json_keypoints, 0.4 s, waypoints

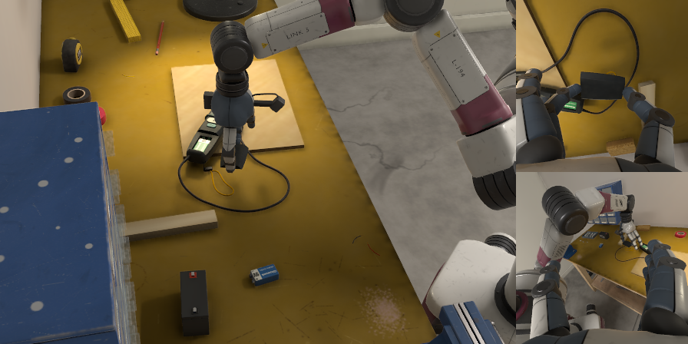R 456 -30 362, 11 97 -23, 97 -15 -18, 126, tips 0 -75 145, 23 74 147, 0 74 147, -23 74 147. L 636 362 90, -1 0 -100, -43 90 0, 63, tips 0 41 145, 23 -89 139, 0 -39 147, -23 -88 139. Camera 16 1252 982, 40 -64 -66, -84 -54 1
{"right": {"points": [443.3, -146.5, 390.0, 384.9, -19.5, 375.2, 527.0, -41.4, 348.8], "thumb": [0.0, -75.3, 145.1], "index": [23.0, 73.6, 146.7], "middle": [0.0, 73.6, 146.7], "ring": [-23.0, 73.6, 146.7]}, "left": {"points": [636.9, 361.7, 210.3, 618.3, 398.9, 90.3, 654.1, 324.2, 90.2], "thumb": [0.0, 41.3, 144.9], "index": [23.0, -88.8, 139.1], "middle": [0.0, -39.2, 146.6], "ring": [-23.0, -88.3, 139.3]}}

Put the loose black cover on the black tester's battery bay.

{"right": {"points": [442.3, -145.7, 389.6, 384.2, -18.6, 375.1, 526.1, -40.7, 348.5]}, "left": {"points": [729.7, 327.6, 210.2, 719.9, 359.5, 90.0, 740.2, 294.4, 90.5], "thumb": [0.0, 36.4, 144.1], "index": [23.0, -88.9, 139.0], "middle": [0.0, -34.2, 146.4], "ring": [-23.0, -88.4, 139.2]}}
